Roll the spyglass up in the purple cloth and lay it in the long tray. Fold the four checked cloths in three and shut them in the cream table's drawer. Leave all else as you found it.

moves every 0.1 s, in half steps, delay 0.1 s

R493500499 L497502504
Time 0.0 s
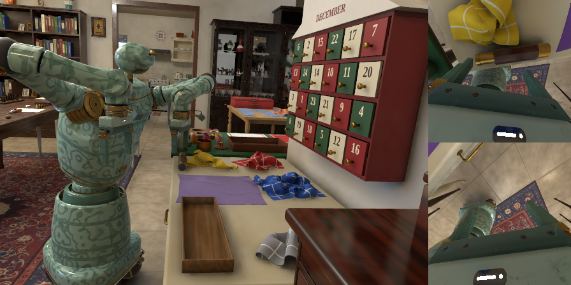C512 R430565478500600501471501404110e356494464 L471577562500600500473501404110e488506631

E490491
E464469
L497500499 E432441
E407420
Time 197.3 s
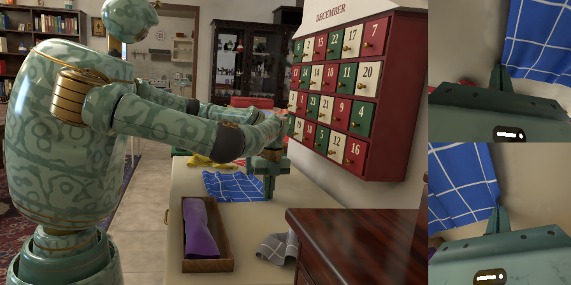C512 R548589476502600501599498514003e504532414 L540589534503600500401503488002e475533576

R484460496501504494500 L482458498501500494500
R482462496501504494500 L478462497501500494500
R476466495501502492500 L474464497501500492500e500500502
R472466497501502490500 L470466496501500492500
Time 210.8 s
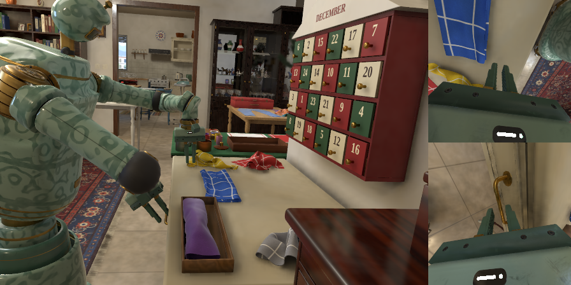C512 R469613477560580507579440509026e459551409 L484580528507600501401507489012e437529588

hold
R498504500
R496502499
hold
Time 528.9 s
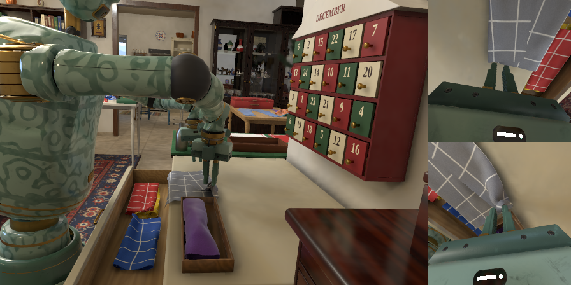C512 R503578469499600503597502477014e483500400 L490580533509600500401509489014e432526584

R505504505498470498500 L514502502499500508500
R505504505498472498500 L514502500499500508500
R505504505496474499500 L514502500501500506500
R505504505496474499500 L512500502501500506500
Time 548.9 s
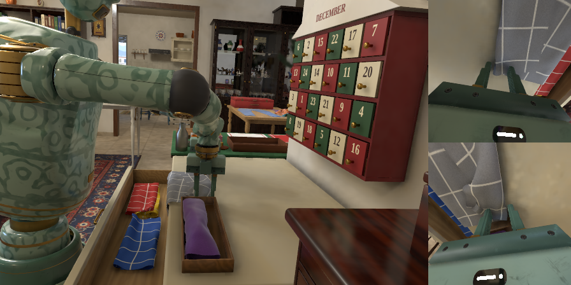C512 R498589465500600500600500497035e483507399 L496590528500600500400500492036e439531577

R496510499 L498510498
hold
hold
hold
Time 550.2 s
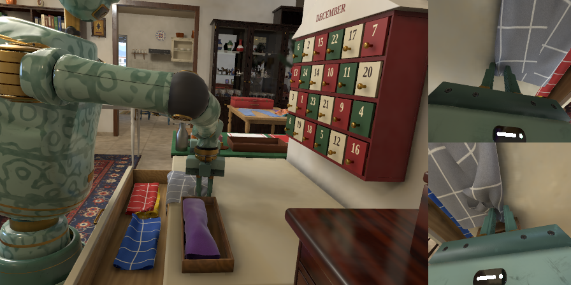C512 R498590465500600500600500497018e483507399 L496591528500600500400500492021e439531576

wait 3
R498506498500500500491 L498504500500500500490
R498506498500500500491 L498504500500500500490
R500506498498500498495 L498506500500500498492
R500506498498500498495 L500506502500500498494
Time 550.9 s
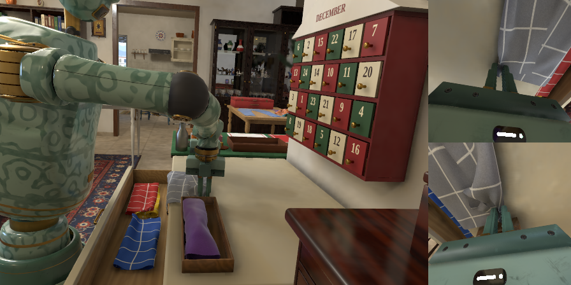C512 R498590465499600500600501497010e483508398 L496591528500600500400500492009e439531576

R498506498
hold
L498506502
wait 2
L498506502500500500490
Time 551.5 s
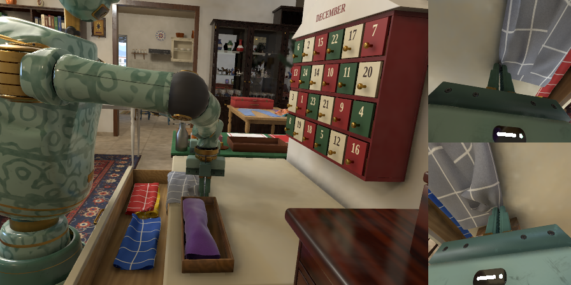C512 R498590465500600500600500498004e483507399 L496590528500600500400500492005e439532576

hold
hold
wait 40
R496496498 L498496502
R496484499500498500500 L496484503
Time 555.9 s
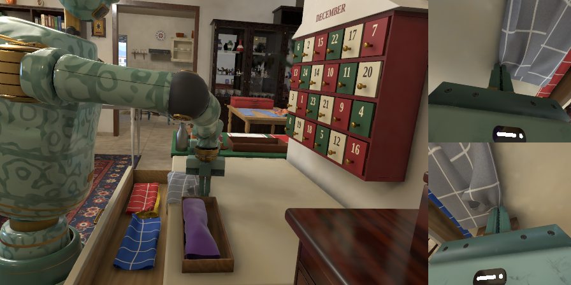C512 R498590465500600500600500497003e483507399 L496590528500600499400500492003e439531576

R498464502500496500500e499486506 L494464503
R496448501498492498500 L489448505502498500500
R492438503497492496500 L485438504504498499500
R490438503495492495500 L481438506506498497500
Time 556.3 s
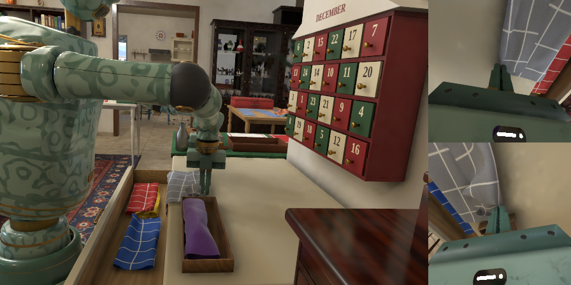C512 R498581466501600500600499501003e483500398 L495582528500600500400500492003e439526579

R487438504495492495500 L477436507507496495500
R483440504495492495500 L473438505507496495500
R480440501493494495500 L469440504506498497500
R476440499493494495500 L467440502506498499500
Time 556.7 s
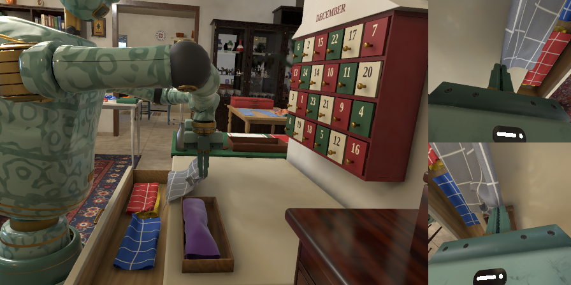C512 R496568467505600496600496507003e482490400 L490569529505600504401505489003e438517583

R472440498494496497500 L466440502506498499500
R468442496494496497500 L464440499508500499500
R464444495494496497500 L462442499508500501500
R462444495494496497500 L460444499506500501500
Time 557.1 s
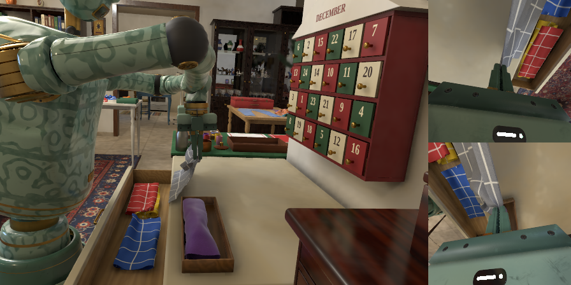C512 R490555466508599492599493511003e479479401 L484556530506599509401507489003e437507585

R462448495492498499500 L460446499506500501500
R464452495492500499500 L462450499508500501500
R471464494 L468464498508500503500
R480478495496500499500 L478478497
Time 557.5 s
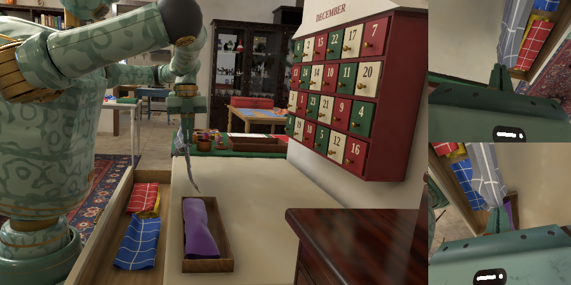C512 R483545466509599489599492512003e476470402 L476545529506599513401508490003e436498586

R490492497 L488490498
L496496501502500500500
hold
hold
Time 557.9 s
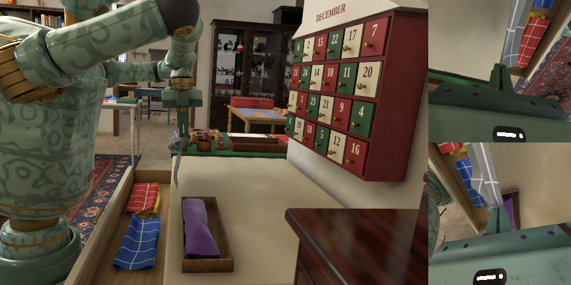C512 R481543466509599488599493513003e475468402 L475543529505599514401507490003e436497585

hold
hold
hold
hold
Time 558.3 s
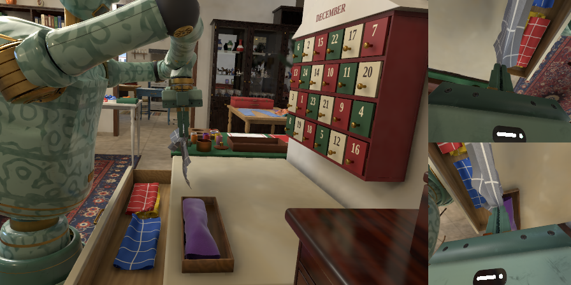C512 R481543466509599488599493513003e475468402 L475543529505599514401507490003e436497585

hold
hold
hold
hold
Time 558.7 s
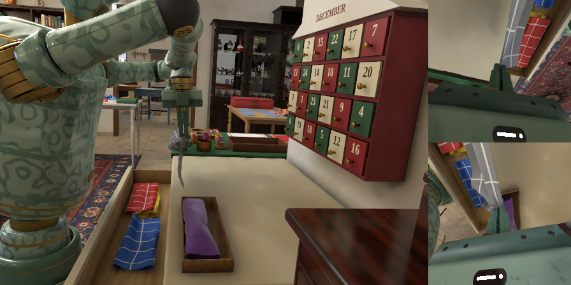C512 R481543466509599488599493513003e475468402 L475543529505599514401507490003e436497585

hold
hold
hold
hold
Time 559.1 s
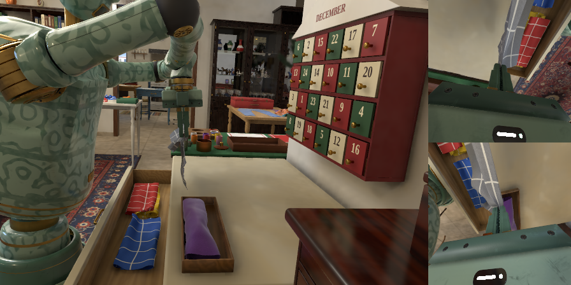C512 R481543466509599488599493513003e475468402 L475543529505599514401507490003e436497585

hold
hold
hold
hold
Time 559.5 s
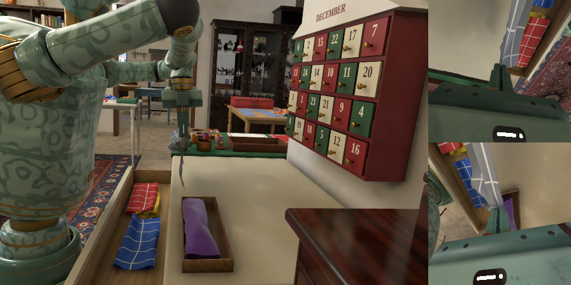C512 R481543466509599488599493513003e475468402 L475543529505599514401507490003e436497585

hold
hold
hold
hold
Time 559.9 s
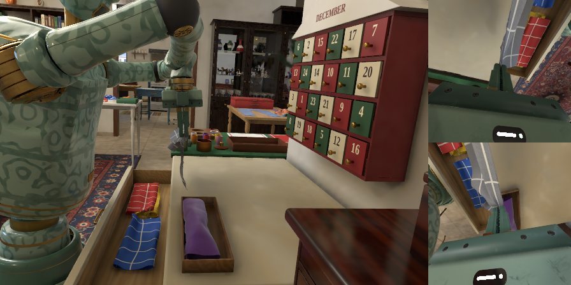C512 R481543466509599488599493513003e475468402 L475543529505599514401507490003e436497585

hold
hold
hold
hold
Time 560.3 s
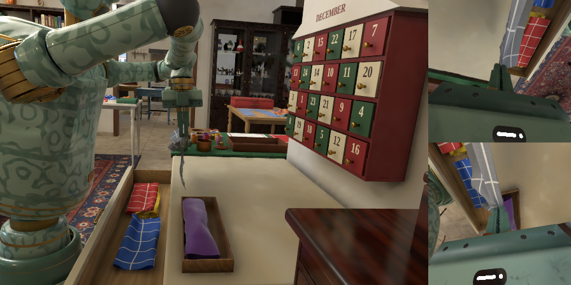C512 R481543466509599488599493513003e475468402 L475543529505599514401507490003e436497585

hold
hold
hold
hold
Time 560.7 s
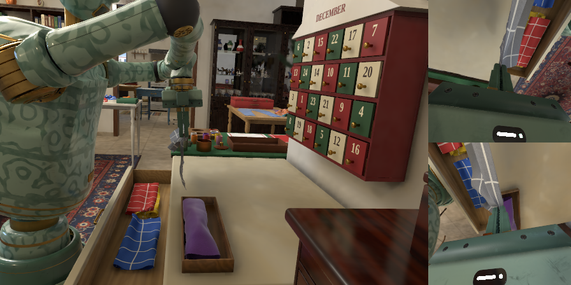C512 R481543466509599488599493513003e475468402 L475543529505599514401507490003e436497585

hold
B499499500
B492496500
B480490500
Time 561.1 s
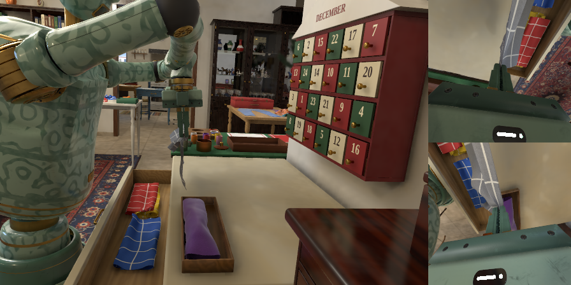C512 R481543465509599487599493513003e474468402 L474543529505599514401507490003e435497585

B467484501
B460480502
R495500495 B460481501
B470486500
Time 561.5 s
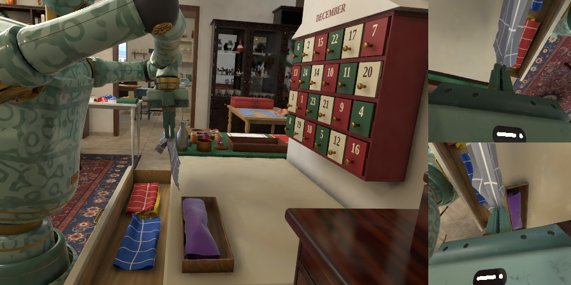C512 R467542457509599488599492513003e460468393 L461543521506599514401507489003e420497576

B485493500
hold
hold
R496502497500500500500 L496502499
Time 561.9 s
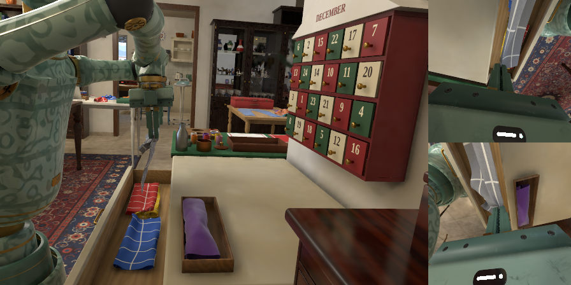C512 R463543454509599488599493513003e457468391 L456544518505599514401507489003e417497574

hold
hold
hold
hold
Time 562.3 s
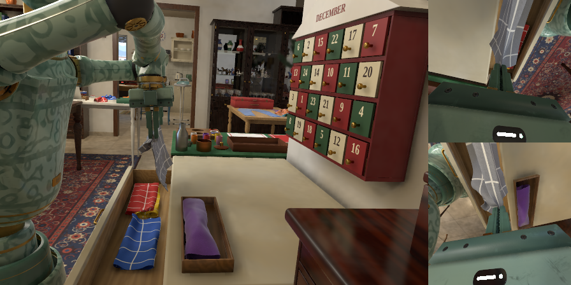C512 R462542454509599488599492513003e456468390 L455543517505599514401507489003e417497574

hold
hold
hold
hold
